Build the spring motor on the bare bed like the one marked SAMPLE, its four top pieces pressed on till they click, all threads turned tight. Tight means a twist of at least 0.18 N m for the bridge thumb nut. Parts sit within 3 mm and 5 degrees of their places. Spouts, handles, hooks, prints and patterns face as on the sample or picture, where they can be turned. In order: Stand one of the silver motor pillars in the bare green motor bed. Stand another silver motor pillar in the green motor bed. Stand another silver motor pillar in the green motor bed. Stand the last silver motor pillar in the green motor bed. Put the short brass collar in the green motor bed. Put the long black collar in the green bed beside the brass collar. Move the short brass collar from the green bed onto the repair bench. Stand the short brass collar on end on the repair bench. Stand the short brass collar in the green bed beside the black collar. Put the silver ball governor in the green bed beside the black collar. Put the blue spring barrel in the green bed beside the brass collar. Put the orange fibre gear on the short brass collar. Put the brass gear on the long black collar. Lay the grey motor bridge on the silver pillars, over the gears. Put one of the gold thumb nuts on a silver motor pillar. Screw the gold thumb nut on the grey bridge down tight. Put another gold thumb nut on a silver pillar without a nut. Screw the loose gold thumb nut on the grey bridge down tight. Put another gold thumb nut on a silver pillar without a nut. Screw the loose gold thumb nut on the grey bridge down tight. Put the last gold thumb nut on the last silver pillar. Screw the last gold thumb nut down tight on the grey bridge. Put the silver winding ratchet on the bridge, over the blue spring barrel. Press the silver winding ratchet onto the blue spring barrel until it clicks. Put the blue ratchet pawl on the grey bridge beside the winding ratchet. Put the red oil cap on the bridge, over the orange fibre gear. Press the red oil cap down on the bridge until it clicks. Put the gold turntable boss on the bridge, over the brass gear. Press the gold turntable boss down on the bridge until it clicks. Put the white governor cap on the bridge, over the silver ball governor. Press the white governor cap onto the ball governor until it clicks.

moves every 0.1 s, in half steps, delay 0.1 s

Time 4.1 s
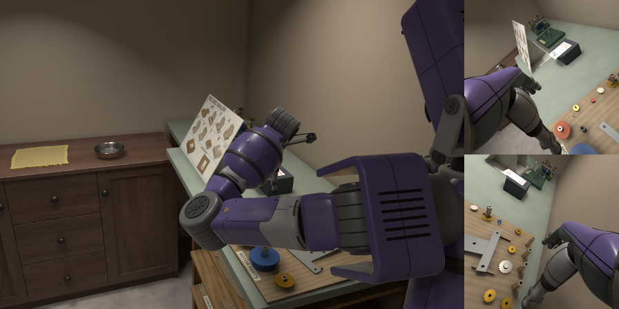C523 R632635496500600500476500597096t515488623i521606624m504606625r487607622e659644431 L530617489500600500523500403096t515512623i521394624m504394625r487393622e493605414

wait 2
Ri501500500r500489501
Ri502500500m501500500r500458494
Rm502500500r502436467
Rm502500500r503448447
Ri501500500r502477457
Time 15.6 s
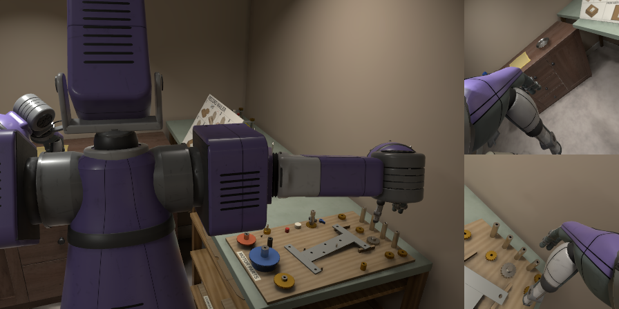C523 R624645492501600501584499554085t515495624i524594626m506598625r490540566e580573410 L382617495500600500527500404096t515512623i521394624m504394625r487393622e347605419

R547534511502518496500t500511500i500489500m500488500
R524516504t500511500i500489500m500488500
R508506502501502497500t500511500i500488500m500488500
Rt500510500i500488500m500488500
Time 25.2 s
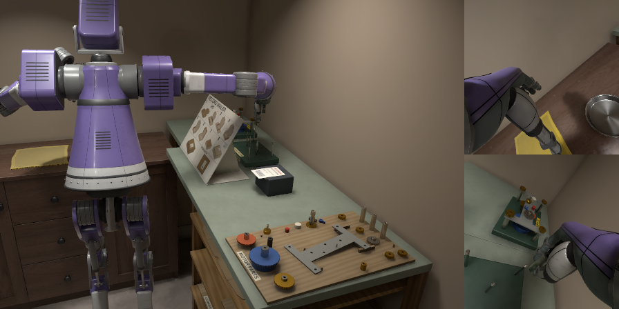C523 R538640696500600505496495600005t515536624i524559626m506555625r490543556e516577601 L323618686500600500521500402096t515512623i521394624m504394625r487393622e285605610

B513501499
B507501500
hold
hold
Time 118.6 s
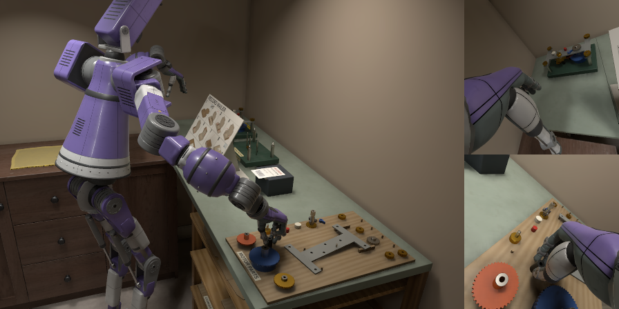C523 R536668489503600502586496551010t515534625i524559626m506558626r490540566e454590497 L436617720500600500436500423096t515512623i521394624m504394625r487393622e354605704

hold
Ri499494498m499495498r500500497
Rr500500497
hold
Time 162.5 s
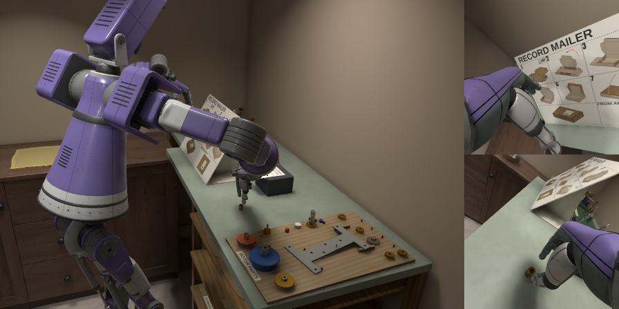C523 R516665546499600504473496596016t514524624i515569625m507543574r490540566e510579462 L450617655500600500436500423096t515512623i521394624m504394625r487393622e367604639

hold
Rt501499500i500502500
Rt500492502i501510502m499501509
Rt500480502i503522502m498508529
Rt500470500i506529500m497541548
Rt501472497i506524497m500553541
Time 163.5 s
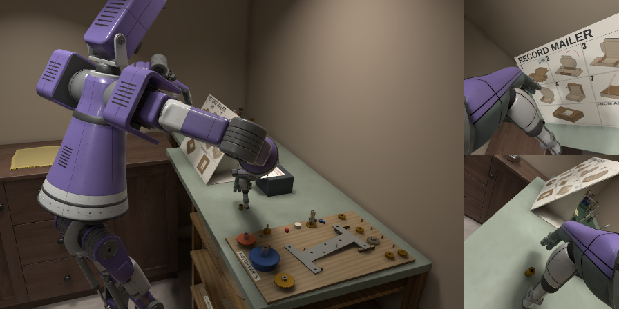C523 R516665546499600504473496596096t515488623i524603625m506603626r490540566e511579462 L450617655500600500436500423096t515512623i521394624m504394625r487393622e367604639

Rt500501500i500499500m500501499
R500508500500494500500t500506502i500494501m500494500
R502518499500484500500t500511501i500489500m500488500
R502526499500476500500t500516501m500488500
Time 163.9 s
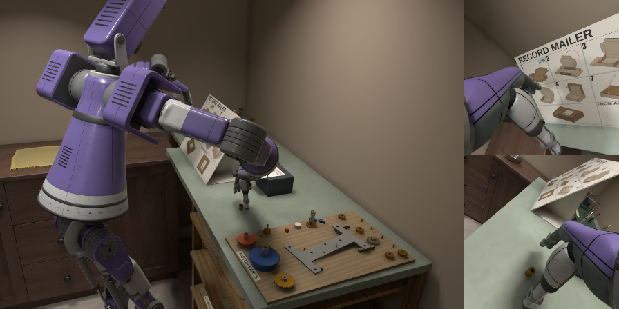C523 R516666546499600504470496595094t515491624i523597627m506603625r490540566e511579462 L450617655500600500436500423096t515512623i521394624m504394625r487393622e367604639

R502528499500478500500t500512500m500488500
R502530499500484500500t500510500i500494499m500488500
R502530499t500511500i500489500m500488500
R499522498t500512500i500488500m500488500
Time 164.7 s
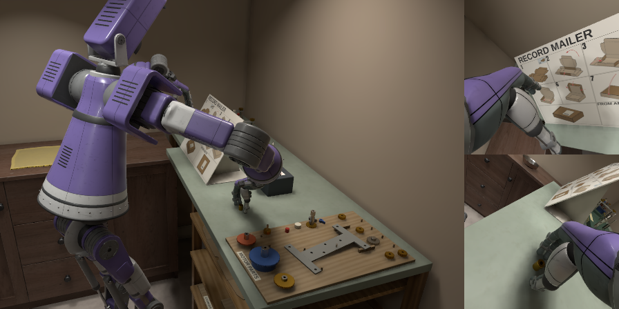C523 R517674546498600504457496590037t515520625i524573625m506572625r490540566e513584467 L450617655500600500436500423096t515512623i521394624m504394625r487393622e367604639

Rt500503500i500495500m500495500
Rt500504500i500496500
Rt500502499i500498499m500499499
Rt500508498i500496499m500498499r500500499
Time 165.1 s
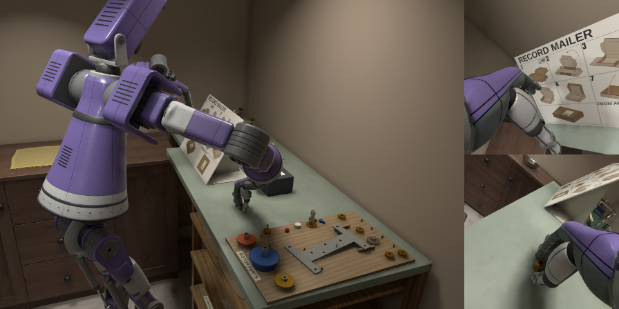C523 R517674546498600504457496590025t515526625i524566625m506567625r490540566e513584467 L450617655500600500436500423096t515512623i521394624m504394625r487393622e367604639

Rt500502500i500499500m500499500r501500500
Rt500504499i500498500m500497500r500500499
Rt500501501i500498501m500497501r500500501
Rt500503500i500496500m500496500
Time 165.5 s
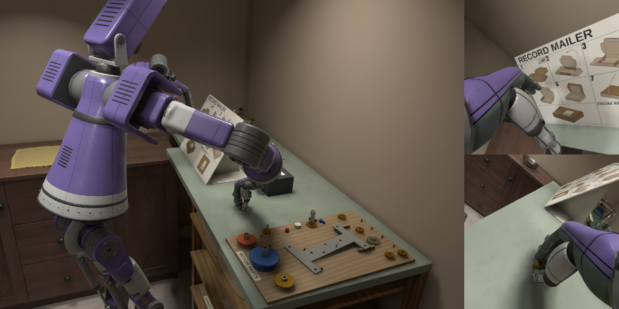C523 R517674546498600504457496590018t515531624i524564625m506565625r490540565e513584467 L450617655500600500436500423096t515512623i521394624m504394625r487393622e367604639

Rt500502501i500496500m500496500
Rt500503500i500495500m500495500
Rt500503500i500496500m500496500
Ri500499500m500495500
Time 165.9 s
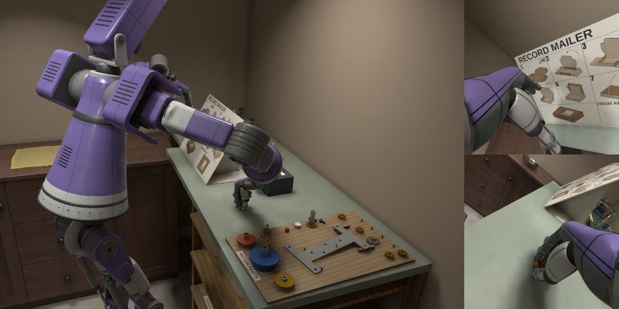C523 R517674546498600504457496590011t515533624i524559626m506560625r490540566e513584467 L450617655500600500436500423096t515512623i521394624m504394625r487393622e367604639

Rt500499500i500501500m500495500
Rt500501500i500499500m501500500
Rt501505499i499496499m500500499r500500499
Rt501510497i499494498m500499498r500500497
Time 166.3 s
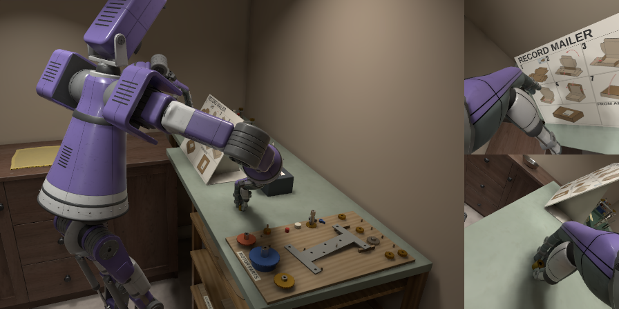C523 R517674546498600504457496590010t515533625i524559626m506557626r490540566e513584467 L450617655500600500436500423096t515512623i521394624m504394625r487393622e367604639

Rm500497498
Rr500500497
Rm500497499r500500497
hold
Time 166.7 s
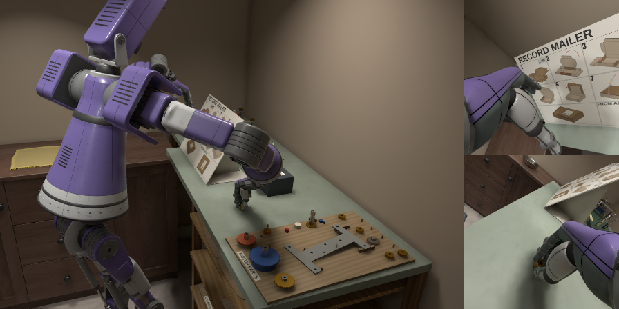C523 R517674546498600504457496590007t515535624i524558625m507557625r490540563e513584467 L450617655500600500436500423096t515512623i521394624m504394625r487393622e367604639

Rr500500497
hold
R500484500r500501497
R500462500
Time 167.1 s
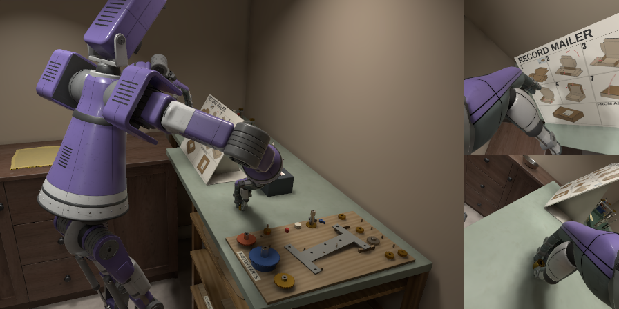C523 R517674546498600504457496590007t515535624i524558625m506557625r490540559e513584467 L450617655500600500436500423096t515512623i521394624m504394625r487393622e367604639

R514442477499490498500
R534438444499476498500r500501498
R551442415500466500500
R563446396501458502500t502509498i499494499m499496499r500501499
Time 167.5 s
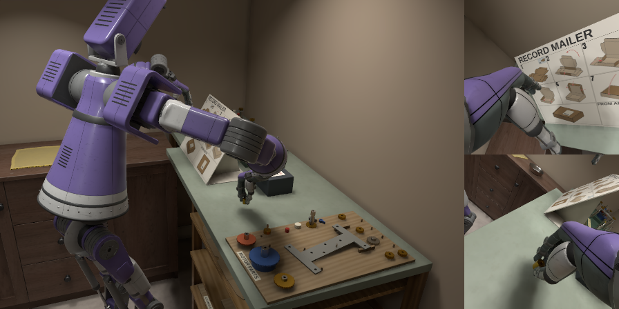C523 R520664541499600503451497587007t515535624i524558625m506557625r490542557e511579462 L450617655500600500436500423096t515512623i521394624m504394625r487393622e367604639

R566452389499454503500t502510497i499493498m499495498r500501499
R566454387498452501500t502511497
R568456388498452501500m500496498
R568454388498454501500
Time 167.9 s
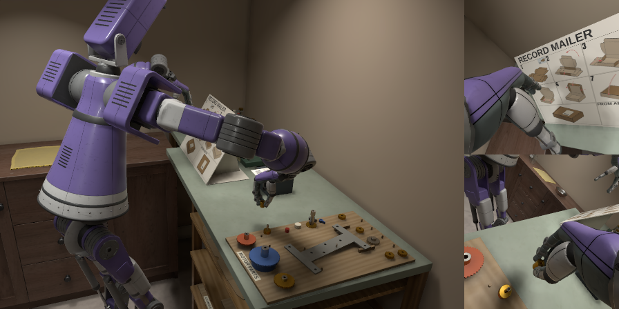C523 R534653516497600503424496565006t515536624i525558626m506556625r490543556e508575458 L450617655500600500436500423096t515512623i521394624m504394625r487393622e367604639

R565458395498456501500
R558462403497460499500
R544472426497468499500
R529482452497478499500
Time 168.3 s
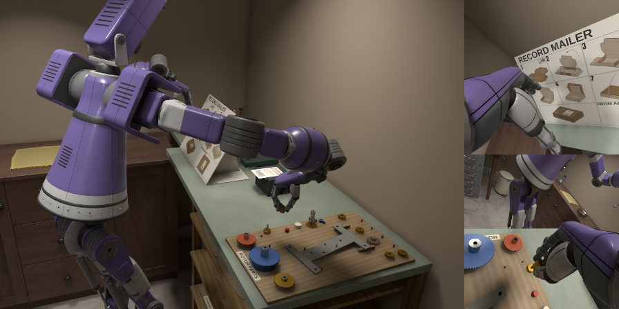C523 R547644496497600502408496540006t515536624i525558626m506556625r490543556e510576460 L450617655500600500436500423096t515512623i521394624m504394625r487393622e367604639

R515492474
hold
R502498499500498500500t502507498i498495498m500499499
hold
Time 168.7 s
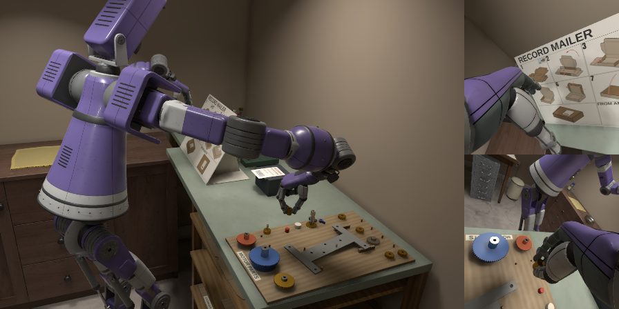C523 R549642491496600501406496534006t515536624i525558626m506556625r490543556e511576462 L450617655500600500436500423096t515512623i521394624m504394625r487393622e367604639

R500500500500500500500
Ri499494498
B502502504
B506508515
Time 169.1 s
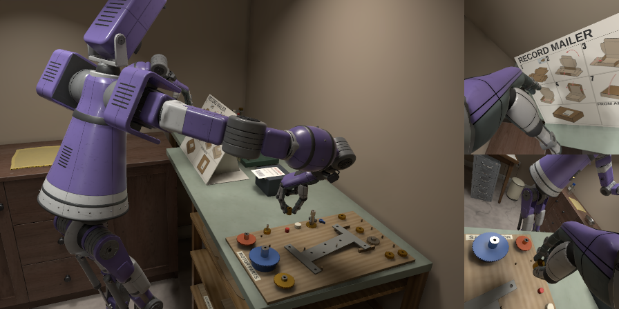C523 R549642491496600501406496533007t515536624i524559626m506557624r490543556e511577462 L450617655500600500436500423096t515512623i521394624m504394625r487393622e367604639

B511516529
B516524543
B520530554
B523534562
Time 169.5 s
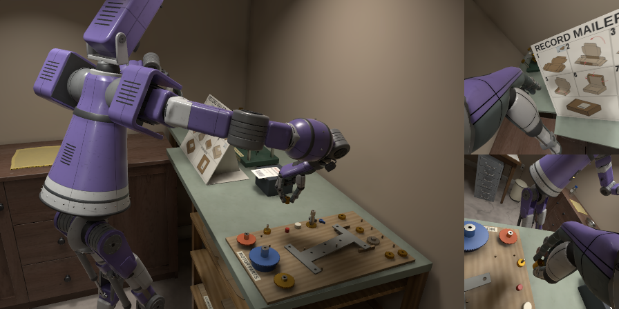C523 R550642507496600501404496527007t515536624i524559626m506557624r490543556e514577476 L439617663500600500442500419096t515512623i521394624m504394625r487393622e358604643

B524536565
B523535564
B521532558
B518527549
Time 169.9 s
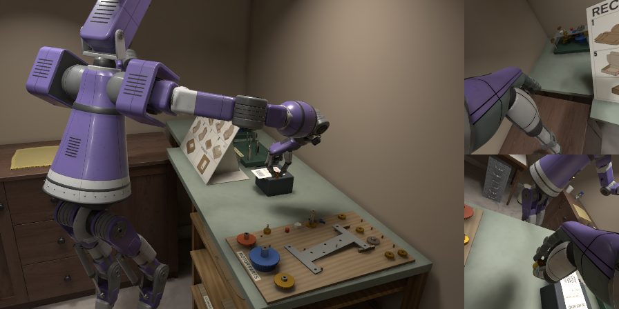C523 R545642556496600500400496507007t515536624i524559626m506557624r490543556e516577513 L406618687500600500459500409096t515512623i521394624m504394625r487393622e333604649

B514520537
B508512523
B504505512
B508501513
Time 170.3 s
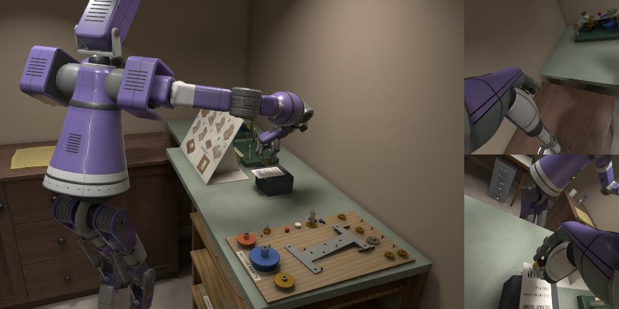C523 R540642577496600499400496497007t515536624i524559626m506557624r490543556e515577536 L388618695500600500468500405096t515512623i521394624m504394625r487393622e317604650

B518502526
R501502506 B529505544
B539507559
B545509569
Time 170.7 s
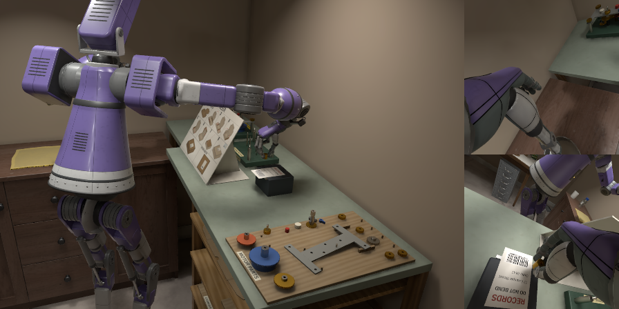C523 R540642592496600500401496491007t515536624i524559626m506557624r490543556e517576551 L381617699500600500475500403096t515512623i521394624m504394625r487393622e312604651

B547509572
B545509569
B539507560
B531506547
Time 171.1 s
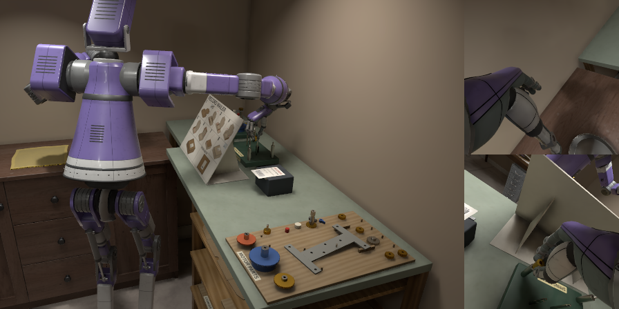C523 R531642647496600499405496469007t515536624i524559626m506557624r490543556e519577595 L353618716500600500496500400096t515512623i521394624m504394625r487393622e298604653

Ri498493498m500499500r500500501 B520504532
B509502515
hold
hold
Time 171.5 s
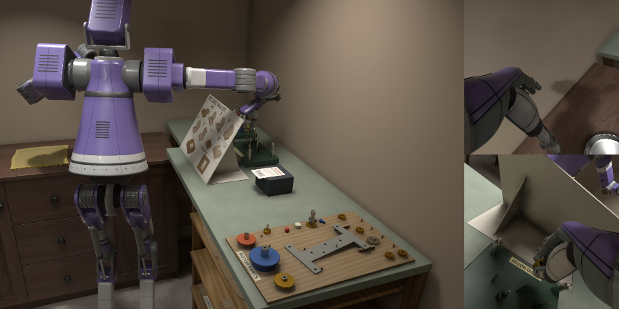C523 R525642665497600498408496461007t515536624i524559626m506557625r490543556e516577617 L341618720500600500504500400096t515512623i521394624m504394625r487393622e291604652

hold
hold
hold
hold
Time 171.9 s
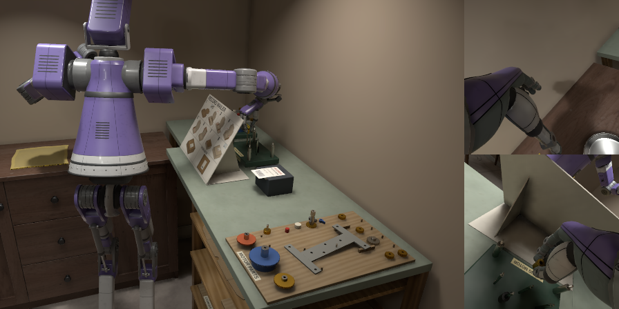C523 R525642664497600498408496462007t515536624i524559626m506557625r490543557e516577616 L342618719500600500504500400096t515512623i521394624m504394625r487393622e291604652

hold
R500500500500508500500
R501500502500516500500
R504502502500530500500
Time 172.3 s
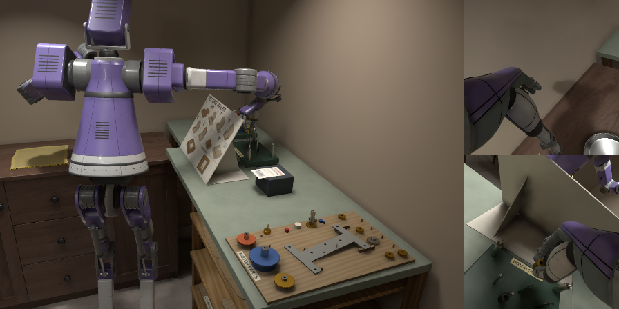C523 R525642664496600499407496463007t515536624i524559626m506557625r490543557e516576616 L342617719500600500504500400096t515512623i521394624m504394625r487393622e291604652

R504502502500542500500
R504502502501552502500
R504502502501558502500
R505502504500560500500
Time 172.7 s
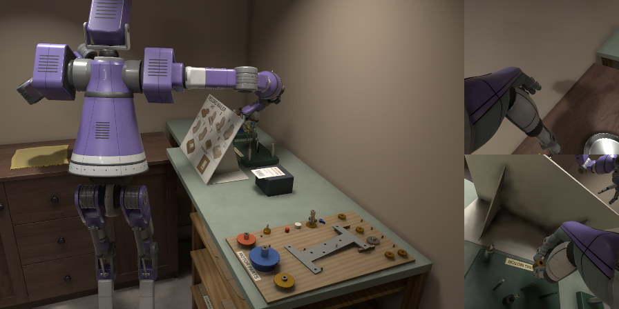C523 R526643665496600500400496495007t515536624i524559626m506557625r490543557e517574613 L342617719500600500504500400096t515512623i521394624m504394625r487393622e291604652

R503504505500562500500t501509497i498492497m500498499r500500499
R503504505501562502500t501510497i498491497m500497499
R505502504501562502500
R505502504501560502500t502510497
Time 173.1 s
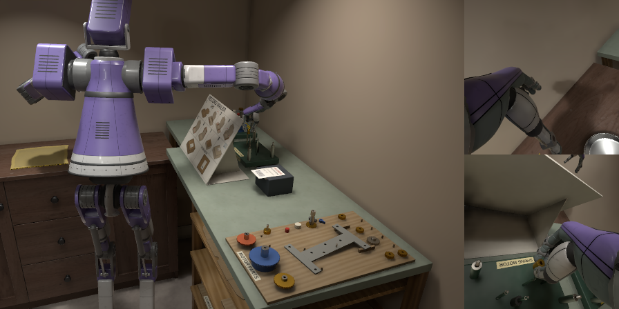C523 R527644666496600502408495538006t514536624i524558626m506557625r490543556e517569605 L342617719500600500504500400096t515512623i521394624m504394625r487393622e291604652

R505502504501560502500
R505502504500562500500t502509497i499492497m500498499e492480453
R505502504502562499500t503510497e492492444
R503502505502560499500m500497499e491504442
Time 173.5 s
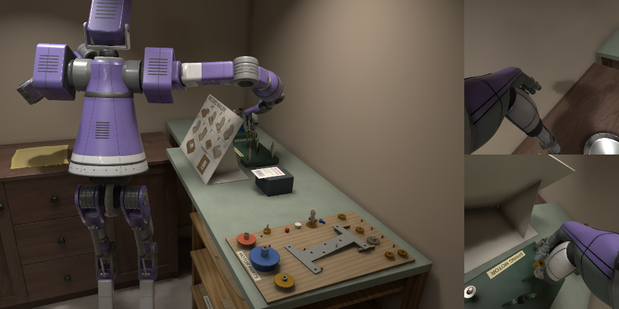C523 R528644667496600503433495574006t514536624i524558626m506557625r490543556e516564596 L342618719500600500504500400096t515512623i521394624m504394625r487393622e291604652

R503502505503560501500i498492497
R503504505501562502500
R503502505500558500500e489472478
R503502505500550500500
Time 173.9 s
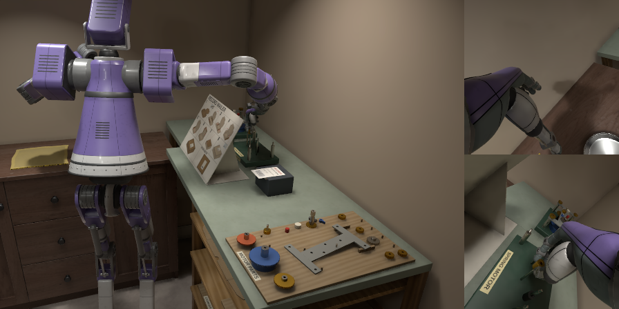C523 R529645668498600505470495595006t515536624i524558625m506556625r490543556e514562586 L342617719500600500504500400096t515512623i521394624m504394625r487393622e291604652

R503500505503538501500e494480494
R502500503501526502500
R501502502500516500500t502507498i498494498m500499500
R500504500
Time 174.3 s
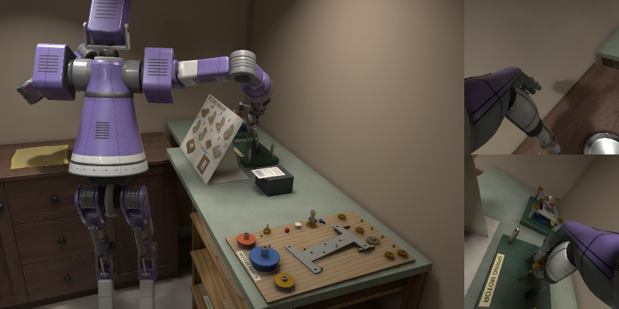C523 R529645669498600506494494600006t515536624i524558625m506556625r490543556e512558585 L342617719500600500504500400096t515512623i521394624m504394625r487393622e291604652

R500506500
hold
hold
hold
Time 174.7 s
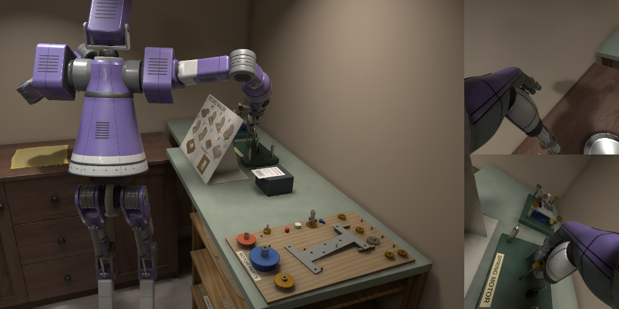C523 R529646669499600506496494600007t515535624i524558626m506557625r490543556e512557586 L342617719500600500504500400096t515512623i521394624m504394625r487393622e291604652

R500502500500498500500
R501506502500486500500
R501510502500474500500
R501510502502476499500
R500512500
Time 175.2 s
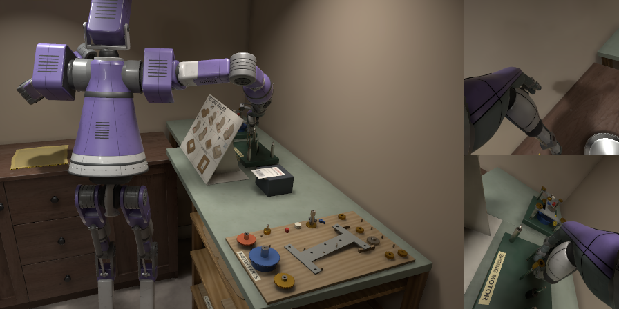C523 R529647669499600506489494599007t515535624i524558626m506557625r490543556e513561585 L342617719500600500504500400096t515512623i521394624m504394625r487393622e291604652

R499512498
R500512500
R500512500
R500512500
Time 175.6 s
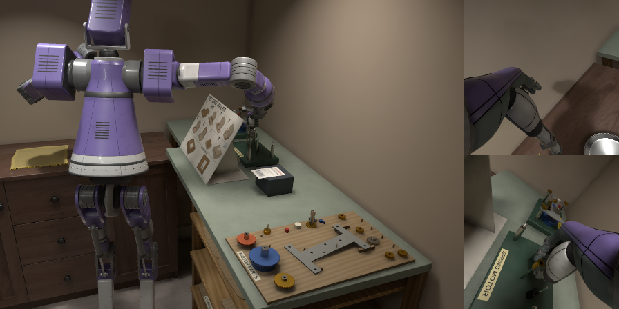C523 R529649669499600506482494598007t515535624i524558626m506557625r490543556e513563586 L342617719500600500504500400096t515512623i521394624m504394625r487393622e291604652

R500512500
R500512500
R500512500
R500512500
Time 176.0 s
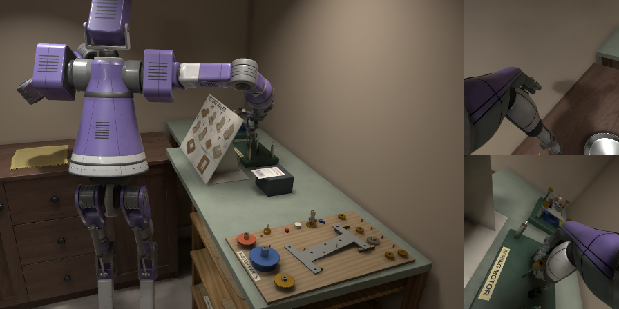C523 R529652669499600506482494598007t515535624i524558626m506557625r490543556e514565586 L342617719500600500504500400096t515512623i521394624m504394625r487393622e291604652

R500512500
R500512500
R500512500
R500512500
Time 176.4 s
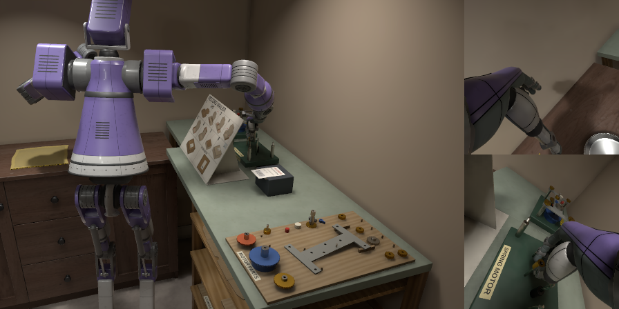C523 R529655669499600506482494598007t515535624i524558626m506557625r490543556e514566587 L342617719500600500504500400096t515512623i521394624m504394625r487393622e291604652

R500512500
R500512500
R500512500
R500512500
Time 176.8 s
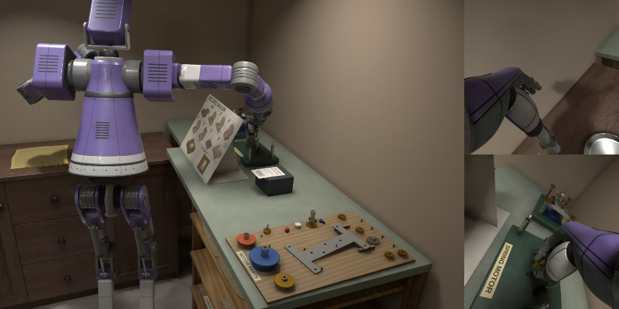C523 R529657669499600506482494598007t515535624i524558626m506557625r490543556e514568588 L342617719500600500504500400096t515512623i521394624m504394625r487393622e291604652

R500512500
R500512500
R500510500e501510502
R500512500e501512502
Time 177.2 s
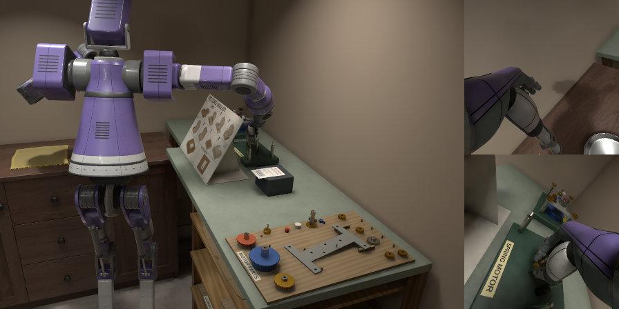C523 R529660669499600506482494598007t515535624i524558626m506557625r490543556e515569588 L342617719500600500504500400096t515512623i521394624m504394625r487393622e291604652

R500512500e501512502
R500512500e501512502
R500512500
R500512500
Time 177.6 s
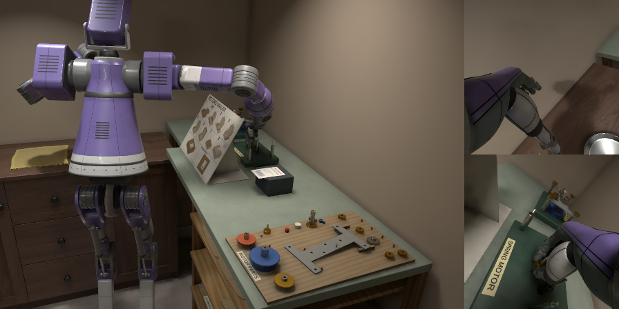C523 R529662669499600506482494598007t515535624i524558626m506557625r490543556e515571588 L342617719500600500504500400096t515512623i521394624m504394625r487393622e291605653

R500512500
R500512500t503507498m500498499r500500501
R500512500
R500512500
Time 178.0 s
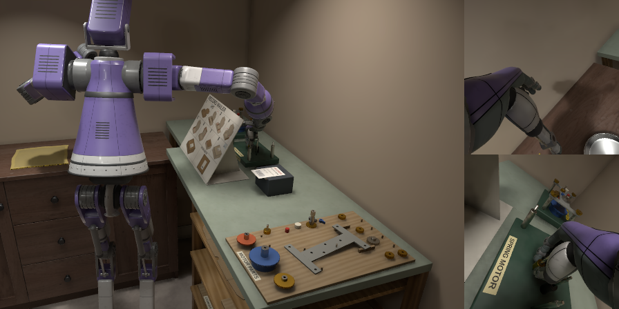C523 R529665669499600506482494598007t515535624i524558626m506557625r490543556e515573589 L342617719500600500504500400096t515512623i521394624m504394625r487393622e291605653

R500508500
R500504500
hold
hold
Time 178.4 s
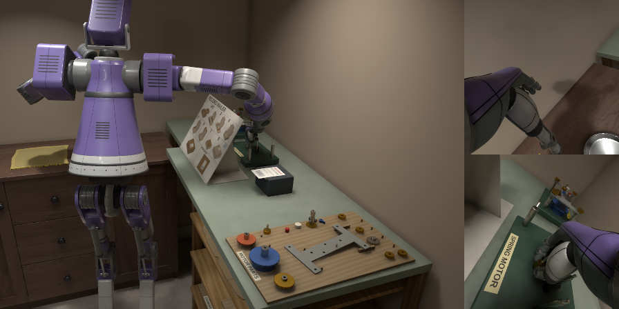C523 R529666669499600506482494598007t515535624i524558626m506556625r490543557e515574590 L342617719500600500504500400096t515512623i521394624m504394625r487393622e291605653

Rt501504499i499496499m500499500
Rt500501500i500499500m500499500
Rt500499500i500501500m500501500
Rt500499500i500501500m500502500
Rt500498500i500502500m500503500
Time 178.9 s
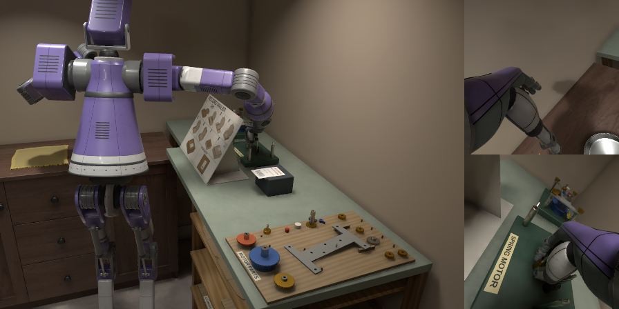C523 R529666669499600506482494598009t515534625i524559626m506556625r490543557e515574590 L342617719500600500504500400096t515512623i521394624m504394625r487393622e291605653

Rt500497500i500503500m500503500
Rt500497500i500504500m500504500
Rt500498500m500504500r500499503
Rr500498506
